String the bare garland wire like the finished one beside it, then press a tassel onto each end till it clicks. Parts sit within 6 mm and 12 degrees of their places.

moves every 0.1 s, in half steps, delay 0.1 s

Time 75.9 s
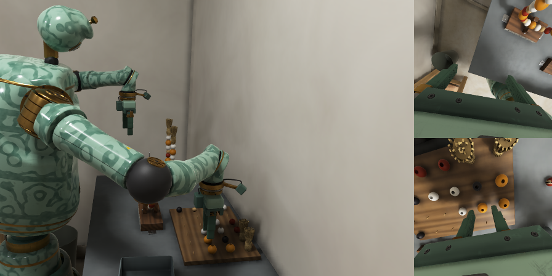C515 R510637493500600500522501402038e476573429 L427597624501600499534499406110e363553657

hold
R500500500
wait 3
R498512499
R500526500e494520504
R500532500
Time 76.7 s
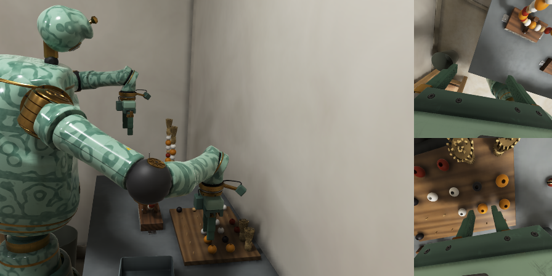C515 R510640493499600500522500402038e476575430 L427597624501600499534499406110e363553657

R500526500
R500516500
hold
R498502499
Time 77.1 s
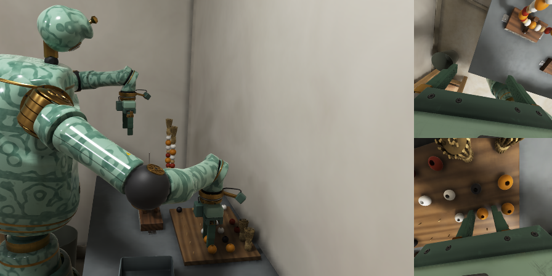C515 R510644493499600500522501402038e475577431 L427597624501600499534499406110e363553657

R498500499500500500462
hold
hold
hold
R499496502
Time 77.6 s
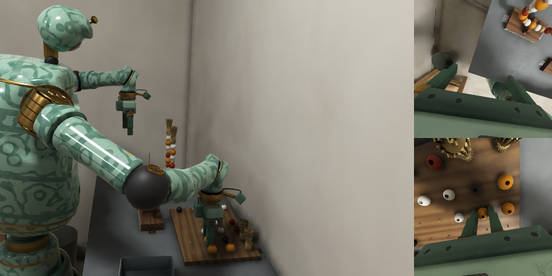C515 R510644493499600500522501402024e475577431 L427597624501600499534499406110e363553657

R499482502
R497464501
R490436503
R482414508
